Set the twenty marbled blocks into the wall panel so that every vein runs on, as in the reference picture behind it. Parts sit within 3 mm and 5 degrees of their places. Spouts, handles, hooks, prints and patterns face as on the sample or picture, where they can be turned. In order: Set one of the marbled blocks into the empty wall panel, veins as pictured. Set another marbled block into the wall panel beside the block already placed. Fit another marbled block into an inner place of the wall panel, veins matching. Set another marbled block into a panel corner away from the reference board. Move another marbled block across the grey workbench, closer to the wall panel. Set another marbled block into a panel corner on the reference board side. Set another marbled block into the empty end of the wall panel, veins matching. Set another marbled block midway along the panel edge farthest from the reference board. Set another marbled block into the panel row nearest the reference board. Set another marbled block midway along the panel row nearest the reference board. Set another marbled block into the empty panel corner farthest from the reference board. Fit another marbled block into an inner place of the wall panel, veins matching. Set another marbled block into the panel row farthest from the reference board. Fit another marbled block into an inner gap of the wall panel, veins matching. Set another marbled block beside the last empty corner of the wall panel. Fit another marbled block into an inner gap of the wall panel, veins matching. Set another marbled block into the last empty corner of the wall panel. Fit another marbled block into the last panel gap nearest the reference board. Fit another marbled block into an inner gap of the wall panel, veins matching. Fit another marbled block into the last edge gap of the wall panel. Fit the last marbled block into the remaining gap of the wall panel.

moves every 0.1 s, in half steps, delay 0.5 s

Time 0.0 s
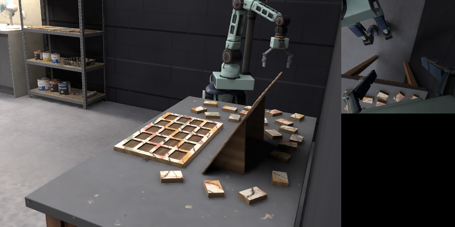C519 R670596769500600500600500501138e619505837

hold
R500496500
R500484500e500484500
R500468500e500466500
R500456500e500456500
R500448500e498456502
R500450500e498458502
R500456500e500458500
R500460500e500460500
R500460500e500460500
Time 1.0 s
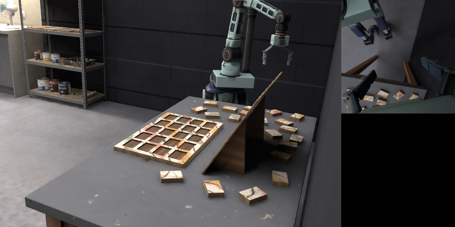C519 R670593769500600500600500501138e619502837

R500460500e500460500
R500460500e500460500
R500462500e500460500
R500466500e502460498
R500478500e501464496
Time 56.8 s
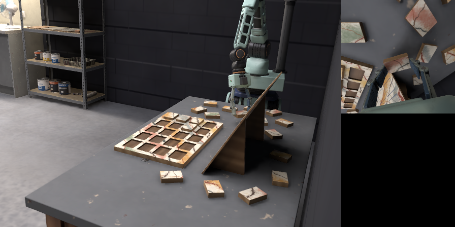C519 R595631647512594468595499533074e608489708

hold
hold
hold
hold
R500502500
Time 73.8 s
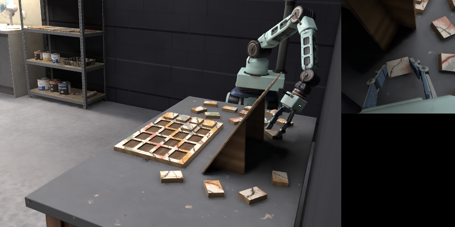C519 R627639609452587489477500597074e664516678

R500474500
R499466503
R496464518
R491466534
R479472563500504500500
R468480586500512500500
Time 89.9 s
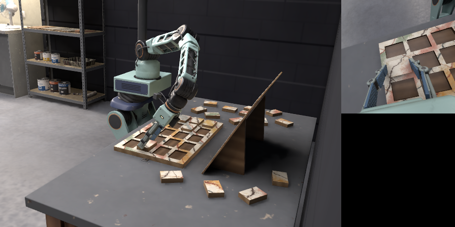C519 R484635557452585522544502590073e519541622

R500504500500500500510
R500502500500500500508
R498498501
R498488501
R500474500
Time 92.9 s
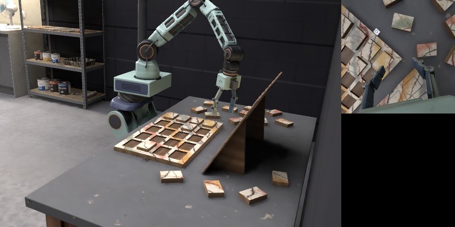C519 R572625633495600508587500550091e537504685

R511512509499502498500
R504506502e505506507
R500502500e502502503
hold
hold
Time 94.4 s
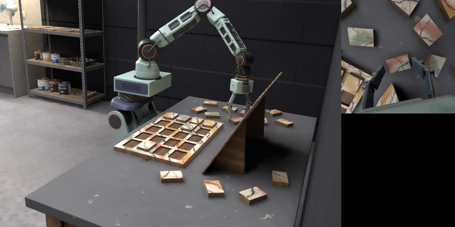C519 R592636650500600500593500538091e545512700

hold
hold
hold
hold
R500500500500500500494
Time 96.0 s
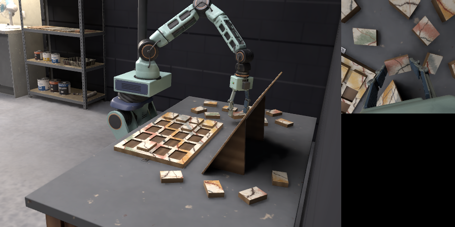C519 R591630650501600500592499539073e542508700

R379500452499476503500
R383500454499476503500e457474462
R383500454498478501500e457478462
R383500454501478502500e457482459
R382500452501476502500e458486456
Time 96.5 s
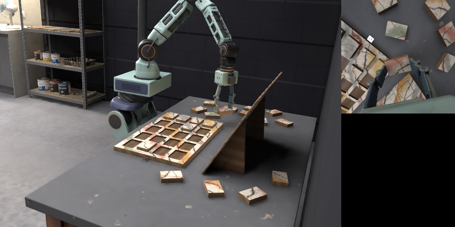C519 R568624640501600501585499553073e530496693

R382500452499476503500
R383500454499476503500
R382500452499476503500
R387504452498478501500
R393510457498480501500
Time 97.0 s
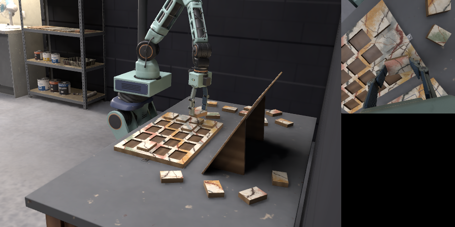C519 R539624628501600500573499569073e517489682

R405516464499482503500
R432520472499486503500
R458524481500490500500
R480522492
R493518497498498501500
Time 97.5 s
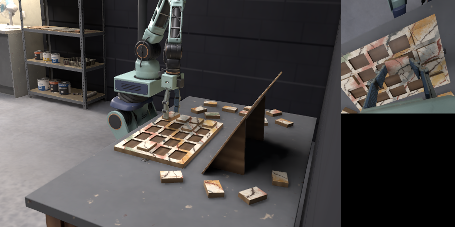C519 R504624614501600500554499584073e505487669

R498512501
hold
hold
hold
hold
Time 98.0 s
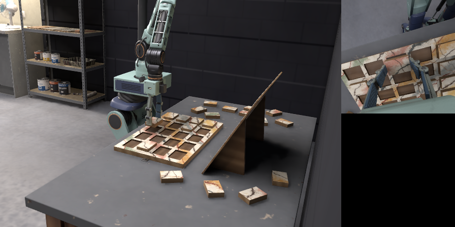C519 R488630607501600500544499590073e500490657

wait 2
R502504499502500499500
R503510498e511508488
R501514497e511510488
R502514499
R500512500
R500512500
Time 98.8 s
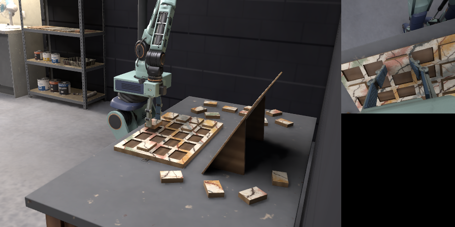C519 R488631607500600500544500590073e500490657

R500512500
R500510500
R500508500
R500506500
hold
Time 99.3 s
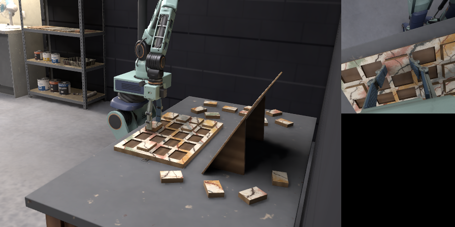C519 R488635607500600500544500590073e502492654

hold
R500502500503500501510
R500500500503500501508
R500496500
R500490500
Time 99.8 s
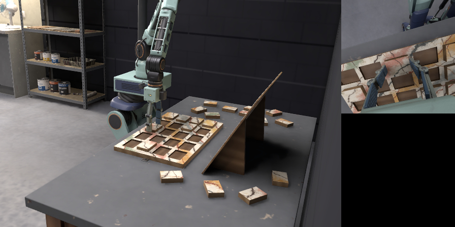C519 R488637607500600500544500590073e502493652

R500478500
R500466500500500500486
R504462509
R512468521500498500500
R528476544500496500500
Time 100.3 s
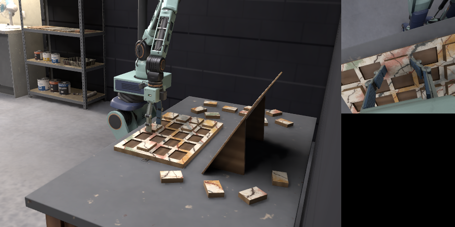C519 R488637607500600501544499590082e502494652

R545482566500496500500
R565488584500494500500
R579494594500492500500
R587500595500492500500
R592500592501494497500
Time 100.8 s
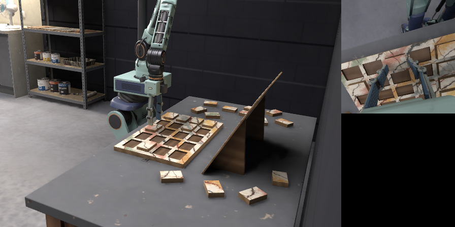C519 R489629609500600501543499590068e501489659

R596500590501494497500
R596500590502492499500
R595500592502492499500e517500549
R593498596502494499500e517500549
R585498599502494499500e515502546
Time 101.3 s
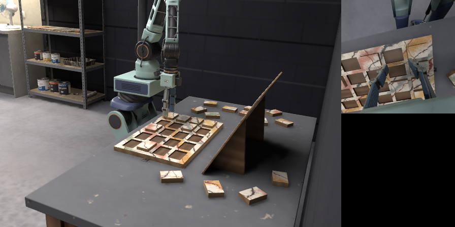C519 R507626631500600500538500593068e500482677

R582500601501492497500
R578500607501492497500
R570500609502494499500
R568500613502494499500
R563502617502494499500
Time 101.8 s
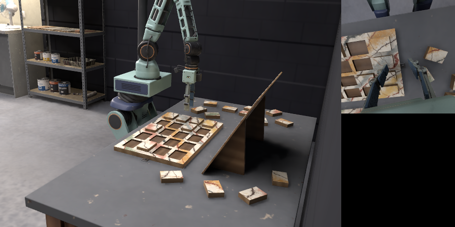C519 R532626656500600500532500595068e503481692

R557506618503494498500
R552512617504496499500e524520556
R544518606503498501500
R536520587
R524518559
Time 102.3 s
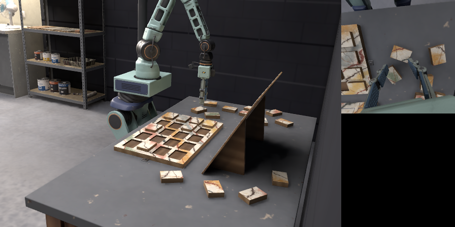C519 R551626685500600499526501597068e507483705

R514514534
R507508514
R504504502
hold
hold
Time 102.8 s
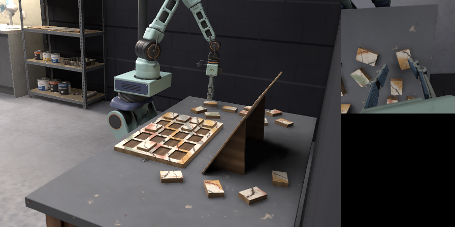C519 R563630714499600499523501597068e513489720

hold
R497508499500498500500
R494518499
R494528499
R496532498
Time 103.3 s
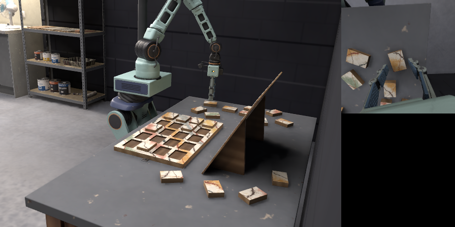C519 R565632719500600500523500597068e515491722

R497526499
R500516500502500499500
R500508500
R500504500500500500477
R500500500
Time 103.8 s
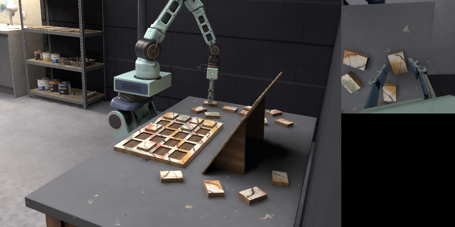C519 R564636719500600500522500598068e517492723

hold
hold
hold
hold
hold
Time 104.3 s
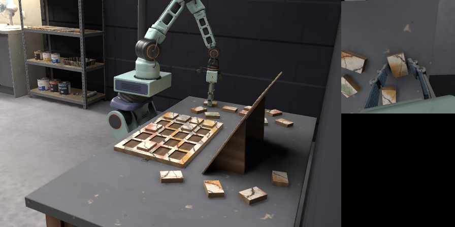C519 R564640719500600500522500598060e521494723

R500492500
R500482500
R499466498
R499452496
R496448483500506500500
R491452465500512500500
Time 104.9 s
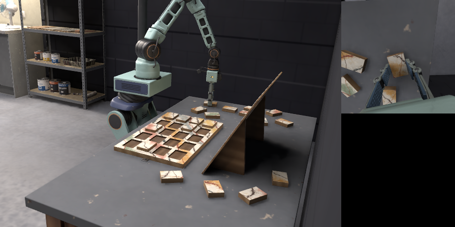C519 R564639719500600500522500598050e520494723

R482462435500522500500
R475474408500530500500
R471486387498536501500
R467492377498540501500e496492466
R467496375498542501500e503496469
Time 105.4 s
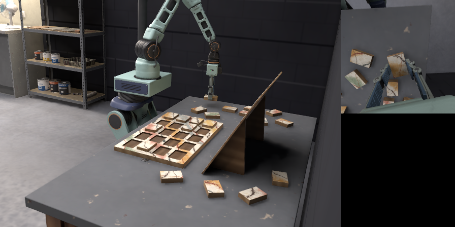C519 R564629716501600500525499597050e513489720

R464500374498544501500
R466502373498544501500
R466502373498542501500
R467500375497542502500
R466500373497542499500
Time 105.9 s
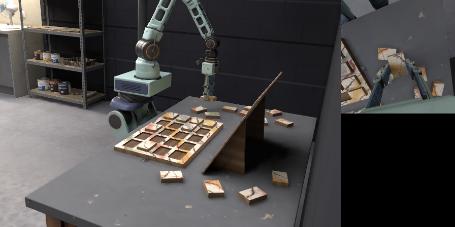C519 R557623692501600501550499587050e507484709

R464500374497542499500
R466500373498542501500e542526452
R467500375498542501500e545532449
R467500375498542501500
R466500373497542499500
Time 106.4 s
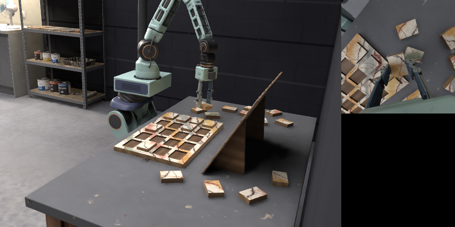C519 R548623654500600501583499556050e512485698

R467500375497542499500
R466500376498542501500
R465500376498542501500
R466502373497542499500e522558419
R468504376497542499500
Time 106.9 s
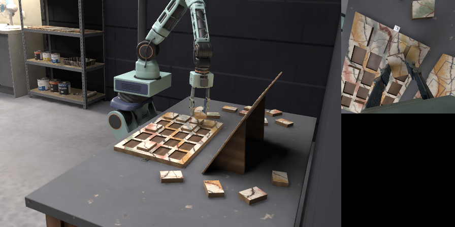C519 R539623623500600501597500524050e523492682

R471510387497538499500
R473516397497534499500
R480522424497526499500
R489524452497516499500
R494520477497506499500
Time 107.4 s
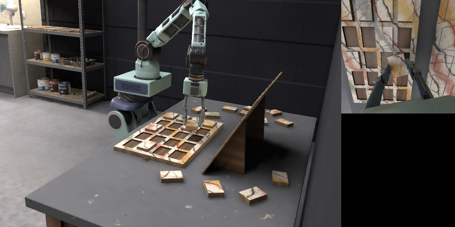C519 R530624585500600501598501480050e530506661

R497516492
R500512500
R501506502
hold
hold
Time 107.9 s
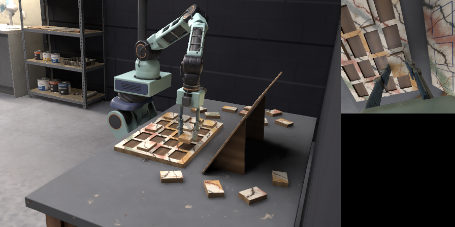C519 R524629564500600500590501457050e530520643

hold
R500500500500502500500
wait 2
R501504502502500499500
R504510502
R504514502502500499500
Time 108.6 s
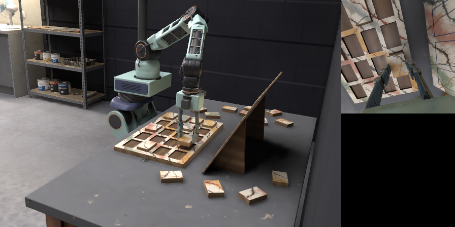C519 R524631564500600500590500457050e530522642

R501516502
R498516501
R498514501
R500512500
R500510500
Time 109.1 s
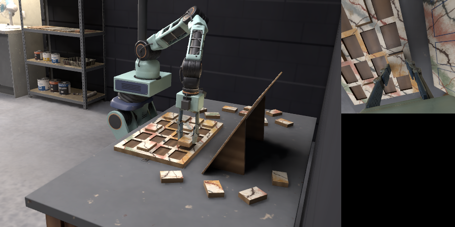C519 R524632564500600501590500456050e530522641

R500508500
R500506500
hold
hold
R500504500502500499510
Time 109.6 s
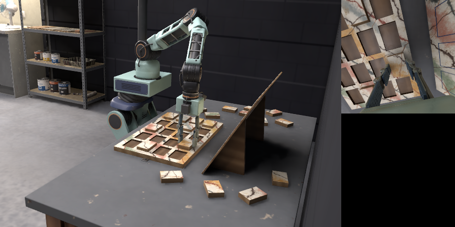C519 R525636564501600501590500456050e530524640

R500502500502500499508
R500496500e505502504
R503486501
R503452501
R500416500498500501509
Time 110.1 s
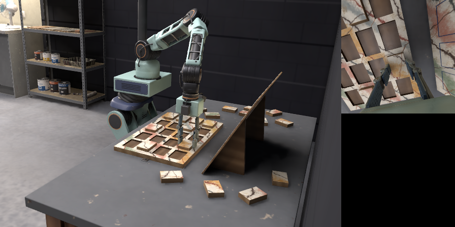C519 R525637564501600501590500456050e530524640

R506408508
R516424523
R533444545500496500500
R553458570500492500500
R569476593501490502500e523464583
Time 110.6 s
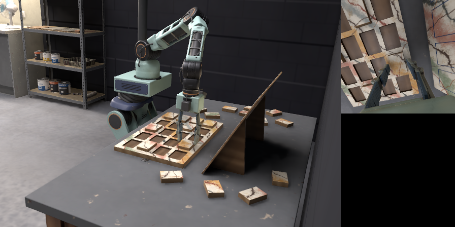C519 R525632564501600501590500456058e530523641

R582488606501490502500e525468592
R586496608500490500500e519472591
R586498608500488500500
R591500607501488502500
R597502606501488502500
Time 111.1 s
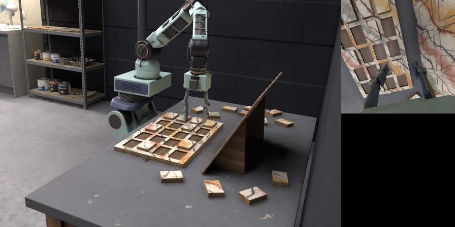C519 R533613576501600500592499460067e530510654

R600502603500488500500
R602500600500488500500
R606500594500488500500e521514559
R610502589502488499500e528524551
R614506584502488499500
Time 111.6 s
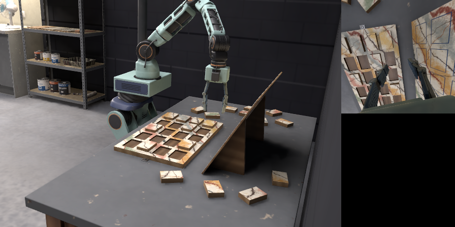C519 R557612606500600500595500470067e534502678

R616512578502490499500
R619526571502490499500
R620542565502490499500
R608558552
R593566540501496497500
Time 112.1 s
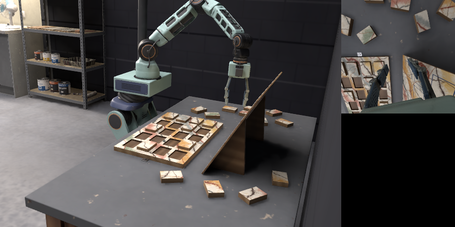C519 R586612632500600499598500480067e539504696

R564562526
R536550514
R516532501
R505516497
hold
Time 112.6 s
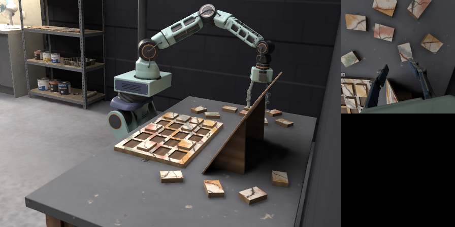C519 R616622650499600500599501488067e551520700

hold
hold
hold
R499508498
R499518498
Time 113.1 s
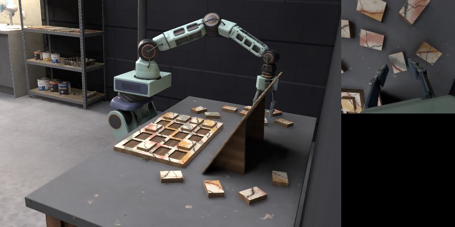C519 R623632653500600500599500489067e556531699

R499528498e508520502
R501530497
R501524497
R499514498
R500508500
R501502502500502500478
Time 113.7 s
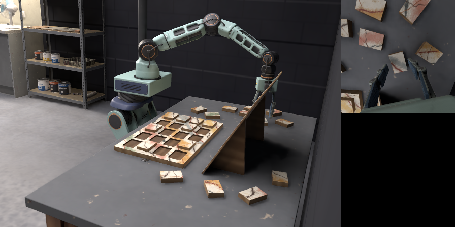C519 R623634652500600500599500489067e557531699

R500500500
R500500500500500500500
R500500500
hold
hold
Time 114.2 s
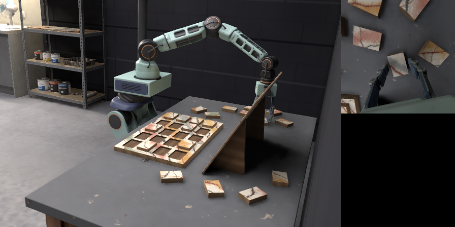C519 R623639652500600500599500489067e558535699

R500498500500500500495
R500488500
R500474500
R498448501
R496428501
